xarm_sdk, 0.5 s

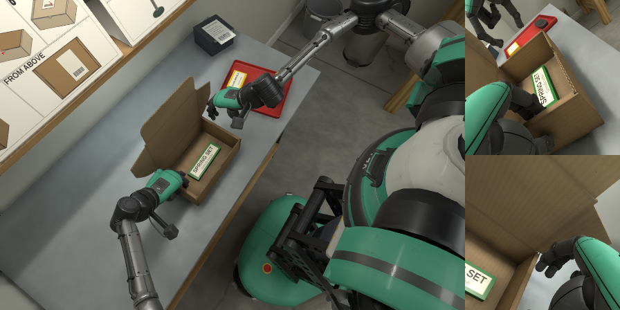R 469 -59 122, 1 1 -100, 100 3 1, 49, tips 15 15 124, 24 79 126, 6 79 125, -10 40 66, -21 39 60. L 466 177 47, 2 -19 -98, -4 98 -19, 5, tips 15 -40 124, 24 -60 125, 5 -60 124, -10 -43 56, -22 -42 50. Base. Camera 227 320 814, 20 -38 -90, -83 -55 5
right.set_servo_cartesian([468.6, -58.6, 121.7, 179.5, -0.3, 91.6])
right.set_gripper_position(436)
right.move_thumb(15.2, 14.8, 124.1)
right.move_index(23.8, 78.9, 125.6)
right.move_middle(6.0, 79.1, 125.2)
right.move_ring(-9.8, 39.6, 66.0)
right.move_little(-20.9, 38.6, 59.6)
left.set_servo_cartesian([466.2, 177.1, 46.6, -168.8, 0.7, -177.5])
left.set_gripper_position(42)
left.move_thumb(15.3, -40.2, 123.5)
left.move_index(24.1, -59.5, 124.6)
left.move_middle(5.4, -60.4, 124.3)
left.move_ring(-9.9, -43.1, 55.6)
left.move_little(-22.1, -42.0, 50.4)
base.move(0.0, 0.0, 0.0)

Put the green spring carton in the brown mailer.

right.set_servo_cartesian([466.8, -132.8, 123.0, 179.6, -0.3, 91.5])
right.set_gripper_position(444)
right.move_thumb(15.3, 13.8, 124.1)
right.move_index(23.9, 79.6, 125.6)
right.move_middle(6.0, 79.4, 125.2)
right.move_ring(-9.9, 39.5, 66.1)
right.move_little(-20.6, 38.5, 59.8)
left.set_servo_cartesian([466.2, 177.1, 47.0, -168.8, 0.7, -177.5])
left.set_gripper_position(0)
left.move_thumb(17.0, -55.1, 117.8)
left.move_index(22.6, -51.4, 121.5)
left.move_middle(5.8, -53.1, 121.1)
left.move_ring(-10.0, -42.8, 55.7)
left.move_little(-21.7, -42.0, 50.4)
